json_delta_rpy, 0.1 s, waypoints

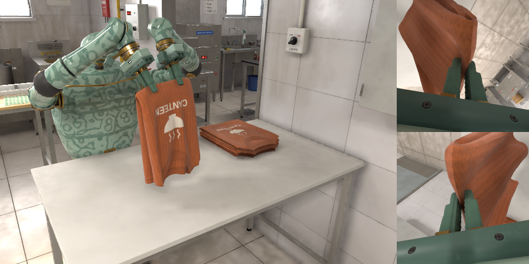R 630 -31 401, 50 26 -83, -82 -19 -55, 7. L 602 91 404, 56 -1 -83, 82 20 54, 8. Base. Camera 1527 -550 652, -73 58 -36, 62 79 2

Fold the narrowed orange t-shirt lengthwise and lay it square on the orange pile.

{"right": {"position": {"x": 2.3, "y": 6.9, "z": 2.0}, "rotation": {"roll": 0.3, "pitch": -1.4, "yaw": -2.5}, "grip": 0.06}, "left": {"position": {"x": 7.6, "y": 8.0, "z": 1.8}, "rotation": {"roll": 0.2, "pitch": -1.4, "yaw": -2.7}}}
